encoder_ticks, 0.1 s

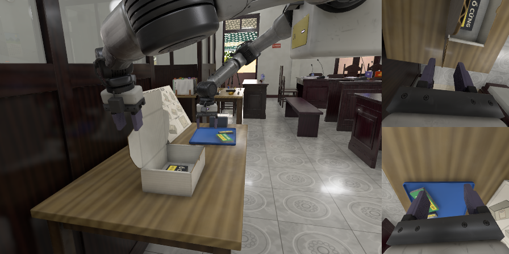R joints 61 59 -100 106 63 -62 -47, 410 -323 888, 0 0 -100, 97 23 0, 71. L joints 70 43 -86 94 85 -70 -40, 540 185 1019, 0 -26 -97, -100 0 0, 40. Torso joints 481. Base. Camera 225 758 1172, 23 -94 -26, -97 -23 -3
2737,2719,912,3260,2760,1344,1511,71,2850,2535,1065,3122,3012,1255,1591,40,481,0,0,2048

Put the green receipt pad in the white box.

2734,2799,884,3265,2772,1397,1400,71,2850,2535,1065,3122,3012,1255,1591,40,482,0,0,2048
